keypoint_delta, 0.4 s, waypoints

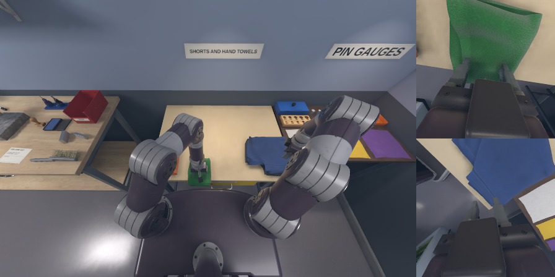R 438 695 362, 0 100 0, 50 0 87, 35. L -57 869 317, 0 100 1, 100 0 0, 70. Base. Head 0 56. Camera 1699, 0 83 56, 100 0 0

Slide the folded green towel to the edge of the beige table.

L501501490500499499500499499 B500500500
